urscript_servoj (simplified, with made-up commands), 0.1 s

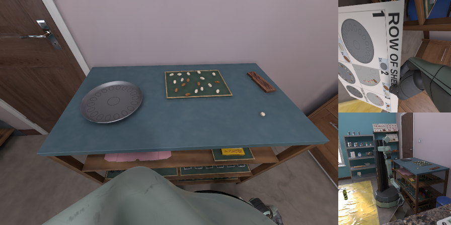R joints 22 4 77 -26 -42 -54, 531 -300 319, -4 -83 -55, 86 25 -44, 0, tips 20 47 148, 28 63 150, 6 63 150, -16 58 146. Torso joints 295. Base. Camera 75 63 1272, 37 53 -76, 82 -58 0
servoj([0.3905, 0.0651, 1.3453, -0.4529, -0.7273, -0.9388])
rq_move(255)
set_thumb([0.020, 0.047, 0.148])
set_index([0.028, 0.063, 0.150])
set_middle([0.006, 0.063, 0.150])
set_ring([-0.016, 0.058, 0.146])
set_torso([0.295])
set_base([0.000, 0.000, 0.0000])

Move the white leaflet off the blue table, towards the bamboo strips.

servoj([0.3864, 0.0805, 1.2679, -0.4907, -0.6771, -0.8915])
set_thumb([0.020, 0.081, 0.132])
set_index([0.025, 0.033, 0.135])
set_middle([0.006, 0.055, 0.146])
set_base([0.000, 0.000, -0.0001])
